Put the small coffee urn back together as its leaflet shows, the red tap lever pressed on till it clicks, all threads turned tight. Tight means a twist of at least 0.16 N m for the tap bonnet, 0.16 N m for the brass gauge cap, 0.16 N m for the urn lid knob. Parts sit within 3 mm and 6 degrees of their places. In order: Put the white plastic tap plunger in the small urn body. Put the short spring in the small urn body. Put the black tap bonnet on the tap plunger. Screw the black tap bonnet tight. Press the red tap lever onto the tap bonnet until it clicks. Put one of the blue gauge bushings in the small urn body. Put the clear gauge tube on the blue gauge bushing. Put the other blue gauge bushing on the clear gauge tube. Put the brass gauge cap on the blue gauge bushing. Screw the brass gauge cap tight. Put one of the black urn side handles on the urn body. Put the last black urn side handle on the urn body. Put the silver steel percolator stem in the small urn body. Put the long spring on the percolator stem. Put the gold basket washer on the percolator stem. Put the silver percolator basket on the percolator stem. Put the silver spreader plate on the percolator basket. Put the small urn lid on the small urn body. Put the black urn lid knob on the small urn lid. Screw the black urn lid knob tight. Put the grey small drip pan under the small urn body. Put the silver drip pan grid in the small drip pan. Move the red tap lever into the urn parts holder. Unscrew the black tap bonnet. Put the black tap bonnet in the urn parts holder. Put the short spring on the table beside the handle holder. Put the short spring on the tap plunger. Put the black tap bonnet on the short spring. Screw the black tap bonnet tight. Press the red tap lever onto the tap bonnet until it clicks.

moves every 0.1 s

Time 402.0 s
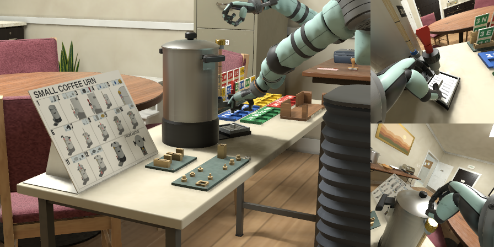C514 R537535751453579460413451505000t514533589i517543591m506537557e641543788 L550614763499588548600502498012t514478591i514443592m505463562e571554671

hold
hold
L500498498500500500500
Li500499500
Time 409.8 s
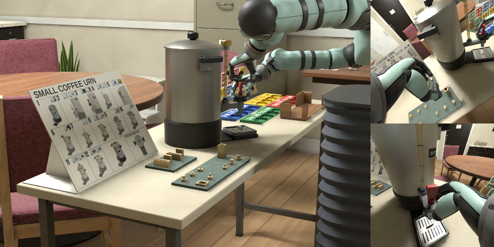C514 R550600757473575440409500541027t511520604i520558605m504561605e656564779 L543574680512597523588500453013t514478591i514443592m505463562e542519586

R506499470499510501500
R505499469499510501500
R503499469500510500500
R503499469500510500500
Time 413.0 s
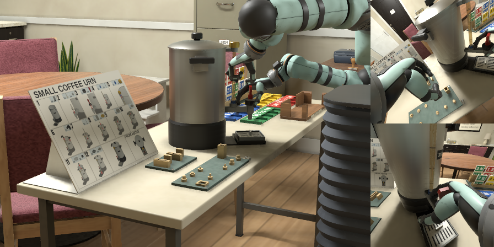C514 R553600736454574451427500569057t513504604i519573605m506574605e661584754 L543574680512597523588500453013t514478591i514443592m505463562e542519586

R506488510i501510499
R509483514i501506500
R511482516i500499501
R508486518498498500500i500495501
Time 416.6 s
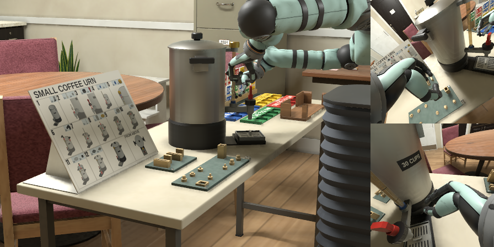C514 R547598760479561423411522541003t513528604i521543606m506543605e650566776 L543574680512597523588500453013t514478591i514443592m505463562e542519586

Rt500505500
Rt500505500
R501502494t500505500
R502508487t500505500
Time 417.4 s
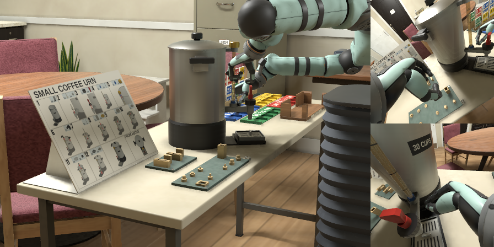C514 R547605750480561423411522541000t513537603i518542605m505539604e651570772 L543574680512597523588500453013t514478591i514443592m505463562e542519586

R503504485t501513495i498493497m499494497
R503501486500502500500t501504499i501496499m500499500
R503499486500505500500t500499500i502498500m500501501
R502498484500507500500t500501499i501497499m499500500
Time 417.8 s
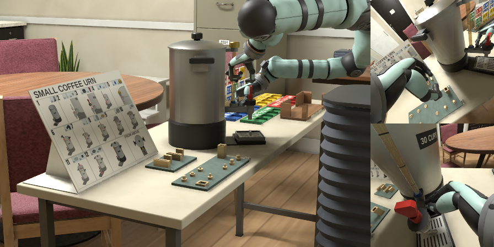C514 R548606746476561425414522546000t512538603i520543606m505542606e653572770 L543574680512597523588500453013t514478591i514443592m505463562e542519586

R501499479499508501500t501502499i500495498m499496498
R501498476499508501500t501502499
R500498475500508500500i499497499
R499499474500509500500i499497499
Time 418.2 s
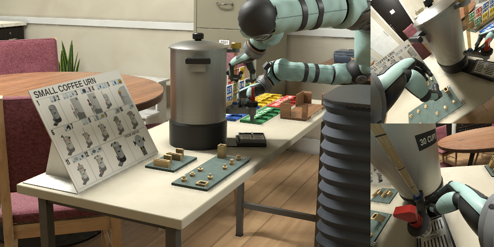C514 R548605739465561428421522557000t512537603i520540605m504541605e656577765 L543574680512597523588500453013t514478591i514443592m505463562e542519586

R498499475500509500500
R497499476500508500500
R496500476500508500500
R496499476500508500500
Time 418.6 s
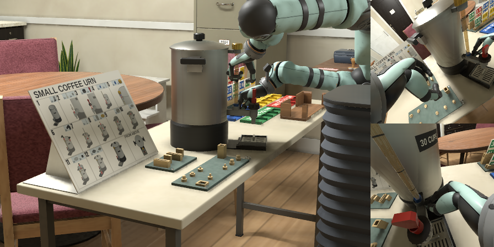C514 R547605732456561434430522568000t512537603i520540605m504540605e657583754 L543574680512597523588500453013t514478591i514443592m505463562e542519586

R495499476500508500500
R494499476500509500500e494509473
R493499477500509500500e493505480
R493499478499508500500e492502486
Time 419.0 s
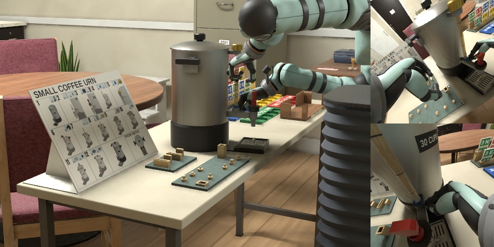C514 R546605725447561441440522577000t512536603i520539605m504540605e656587744 L543574680512597523588500453013t514478591i514443592m505463562e542519586

R494499483499505501500e493501491
R496498489500501501500
hold
hold
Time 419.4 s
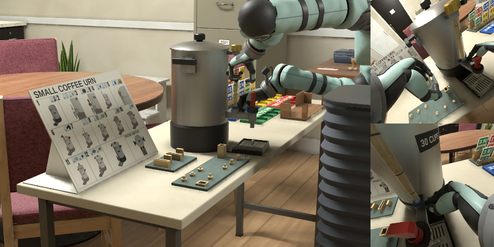C514 R544606723445561443442522579000t512536603i520540605m504540605e655587742 L543574680512597523588500453013t514478591i514443592m505463562e542519586

R502498505500501501500
R505500514501503503500
R503503518504507507500t501506499i499498499
R498505517506510511500t501507498e509503492
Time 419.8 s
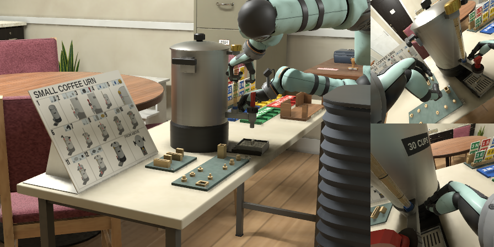C514 R544607728436558449447515584000t512536603i520540605m504540605e658588741 L543574679512597523588500453013t514478591i514443592m505463562e542519586

R496505515506512512500t501508498i499497499m500497498e505503491
R494505513506512511500t502509497m500496498e502503489
R491504508504508509500t502510496i498496498m500496497e495501492
R489502503502505506500t502510496m500495497e490499498
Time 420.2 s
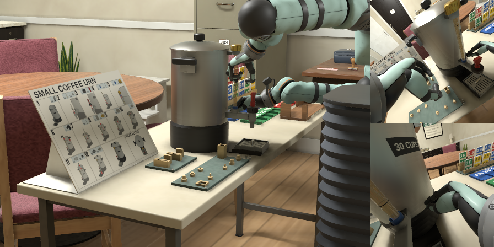C514 R540609734422551463458502591000t513538603i520541605m505540605e658589738 L543574680512597523588500453013t514478591i514443592m505463562e542519586

R489500501t501502499i499498499m500499499e487497502
R489499499t501500500i500498499e486497503
R486498497t501500500i501502501m500501500e485497500
R483498495t501501499i502504502e483497497
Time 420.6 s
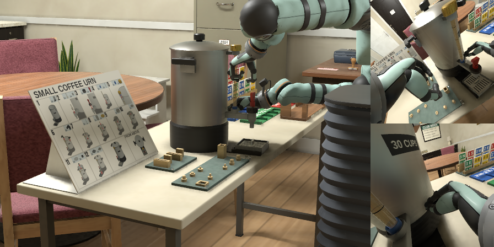C514 R537609735421550465460501591000t510534604i518534602m505541605e654588739 L544573680512597523588500453013t514478591i514443592m505463562e542520586

R481498493t501502499e483496496
R480498492m500499500e482496495
R480498491t503504499i505511505e482496494
R483499494t503504499
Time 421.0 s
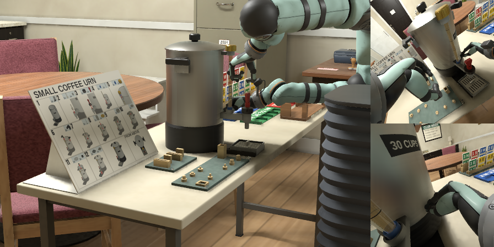C514 R532609733421550464459500591000t508532604i516530600m505540604e649587739 L543573680512597523588500453013t514478591i514443592m505463562e542519586

R488499496i505512505
R493499497t503504499
R502499500t502504499i506512505
R512499503i506512504
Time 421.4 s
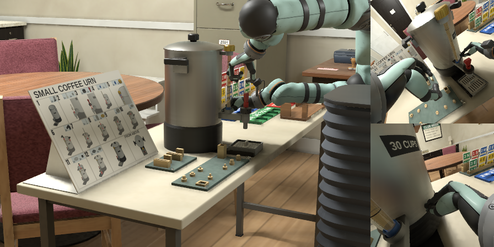C514 R533609733421550464459501591000t509533604i519535603m505542605e649587739 L543574680512597523588500453013t514478591i514443592m505463562e542520586

R519499505i505510503
R521498506i503506501
R515498504i501504500
hold
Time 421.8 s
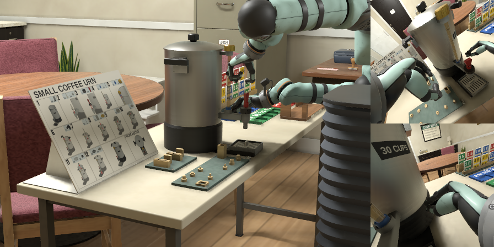C514 R539609735421550465459501591000t510533604i521539604m505542605e657588740 L543574680512597523588500453013t514478591i514443592m505463562e542519586

Ri500502500
hold
hold
Rm500498499
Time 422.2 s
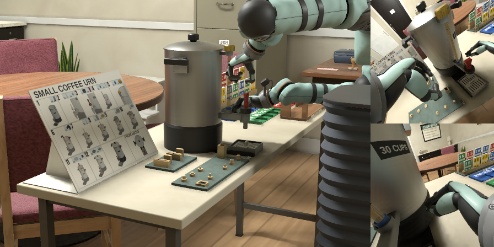C514 R539609735421550465459501591000t510533604i520538604m505542605e657588740 L542574680512597523588500453013t514478591i514443592m505463562e542519586

Rt500503500i500502501 Lt500500501i500499502m500500501
Lt501505507i500493508m499500510
Lt500517513i501481513m499490528
Rt500503499 Lt500525512i504473510m499465539
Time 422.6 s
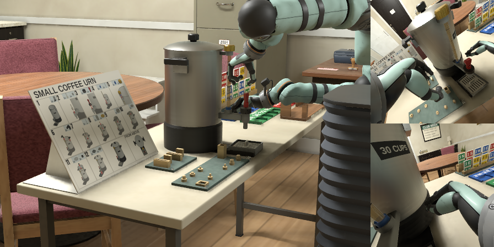C514 R539609735421550465459501591000t510533604i520540605m505542605e657588740 L543574680512597523588500453031t515488601i514429603m504460581e542519586

Rt500503499 Lt500527506i505477504m501454533
Lt498518501i502488500m501459516
Li503496499m501475502
hold
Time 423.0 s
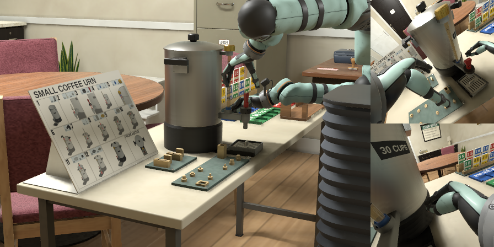C514 R539609735421550465459501591000t510534604i520540605m505542605e657588740 L543574680512597523588500453081t513510603i519412604m505414606e542519586

Lm500495499
Li501499500
R503499498502499499500 Lt500492501i500507501m500504500
R509502490508496494500 Lt500486501i500513501m500510500
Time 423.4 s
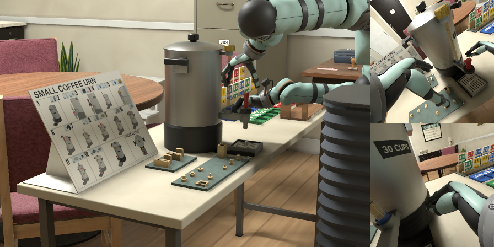C514 R540609734423553465458499591000t510534604i520540605m505542605e657588740 L543574680512597523588500453080t513506604i520415605m505413605e542519586

R516505482513492489500e503498510 Lt500484501i500514501m500512500
R522508475518488485500e503498512 Lt500487500i500511500m500512500
R525509471521486482500e501499506 Lt500487500i500511500m500512500
R525510469521486481500e498500500 Lt500487500i500511500m500512500
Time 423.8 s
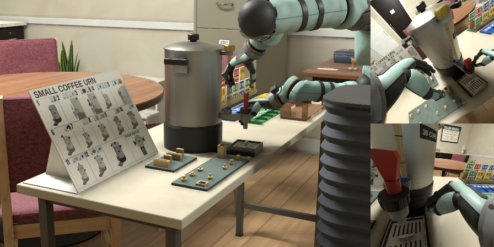C514 R550614723444578472441487580000t510534604i520540605m505542605e659588743 L543574680512597523588500453047t513489604i520431606m505428605e542519586

R524511469520486482500e496500496 Lt500487500i500511500m500512500
R519513474517488485500e495501493 Li500511500m500512500
R513515481513492489500e494501493 Lt500497500i500506500m500505500
R506517489507496494500 Lt500498500i500504500m500505500
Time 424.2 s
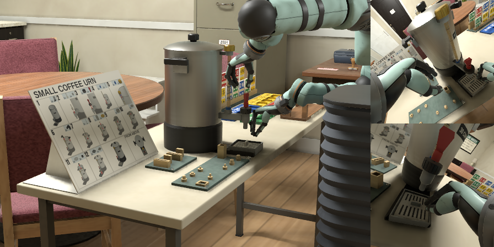C514 R558622713464592485427483566000t510534604i520540605m505542605e657588740 L543574679512597523588500453026t513479604i520442606m505440605e542519586

R500516496 Lm500501500
R499510500 Lt500494499i500504499m500503499
Lt500499500i500501500m500501500
Lt500496499i500502499m500503499
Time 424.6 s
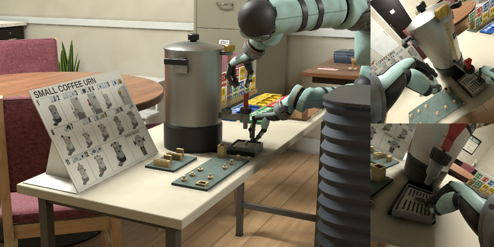C514 R557626713465592485427483566000t510534604i520540605m505542605e656588739 L543574680512597523588500453020t513476604i520444605m505442605e542519586

L503499503t500502500i500499500m500501500
L506500513497499502500i500499500
L510502526493498503500m500500501
L515505538490497505500
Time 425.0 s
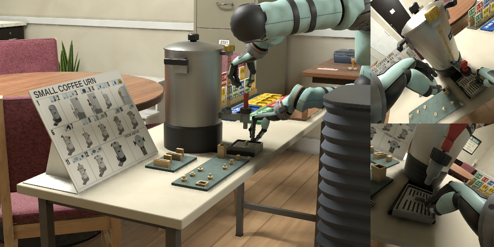C514 R557626712465592485427483566000t510534604i520540605m505542605e656588739 L545575687509598516589499455022t513478604i520444605m505443605e538523596

L518506546488496506500
L517505546489496506500
L514505541491497505500
L506506531494498503500
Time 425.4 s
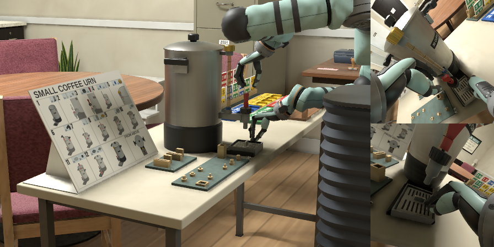C514 R557626713465592485427483566000t510534604i520540605m505542605e656588739 L551579706501600501591499460022t513478604i520444605m505443605e535526628

L499507519498499502500
L498504508500500501500
hold
L500499499
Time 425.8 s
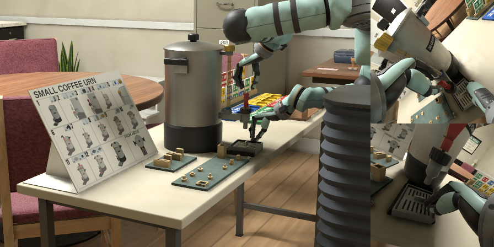C514 R557626713465592485427483566000t510534604i520540605m505542605e656588739 L550580709500600500592500460022t513478604i520444605m505443605e537527635

hold
Rt500503499
hold
L501498500
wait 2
L502499500
R501501500
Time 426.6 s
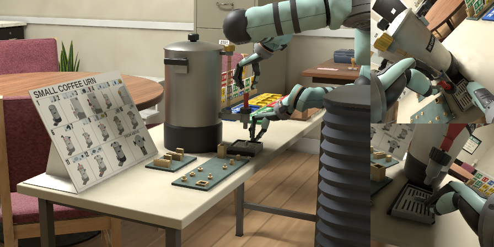C514 R557626713465592485427483566000t510534604i520540605m505542606e656588739 L550581710500600500592500460022t513478604i520444605m505443605e537528635

R501504500
R501505500
R500505499
R501506499
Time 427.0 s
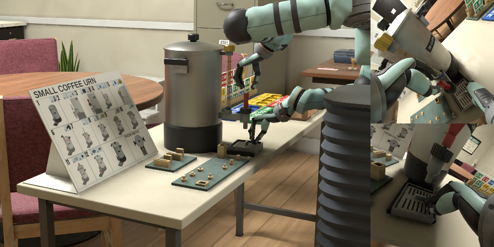C514 R557627713464592485427482566000t510534604i520540605m505542604e656588739 L550580710500600500592500460022t513478604i520444605m505443605e537528635

R501506499t501510496i499496498m500495498
Rt503523489i497490495m499489494
R501507499t506533480i495485492m498483490
R501506499i495488493m498484491
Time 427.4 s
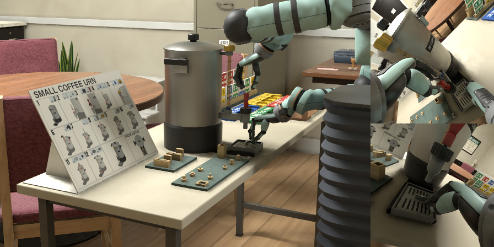C514 R557627713464592485427482566000t512539602i519536603m505541603e656588739 L550581710500600500592500460022t513478604i520444605m505443605e537528635

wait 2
Rt505527483
R502507499
hold
Rt504520488i497492496m498488494
Rt503513493i499496498m499492497
Rt502505497i500499500m499496499
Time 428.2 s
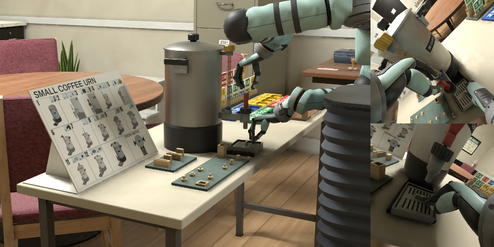C514 R557627713464592485427482566000t512541602i519537604m505541603e656588739 L550581710500600500592500460022t513478604i520444605m505443605e537528635

Rt501497500i501503501m499499501 L499503499500504500500
Rt500495500i501503501m500501502 L499510499500509500500
Rm500501503 L499515499500509500500
Rt500498500 L500517499500505500500
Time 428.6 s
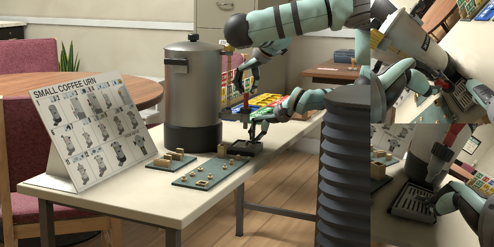C514 R557627713464592485427482566000t512537602i520538604m504540602e656588739 L550585709500600500587500451022t513478604i520444605m505443605e537531632

Ri502503501 L500512500
R502507500t500499500m500502503 L500505501
hold
Ri501503501 Lm500501500
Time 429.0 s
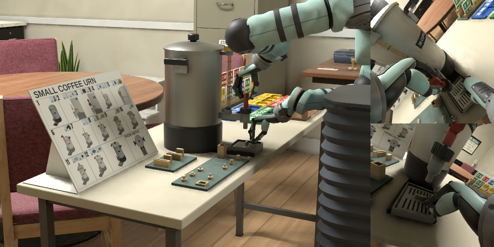C514 R557627713464592485427482566000t512536601i521539604m504540603e656588739 L550589709500600500587500450022t513478604i520444605m505443605e537534631

Rt500499500i501503501m499503503 Lt500496500i500504500m500505500
Lm500505500
Rt500499500 Li500505500m500505499
R502507500 L501498500t500497500i500505500m500506499
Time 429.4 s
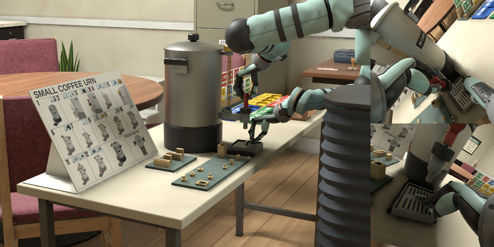C514 R557628713464592485427482566000t512536601i521540605m504540603e656588739 L550589709500600500587500450013t513474604i520448605m505449605e537534631

Lt500497500i500505500m500505500
Lt500497500i500505500m500504500
Lt500497500i500505500m500504500
Lt500497500i500505500m500505500
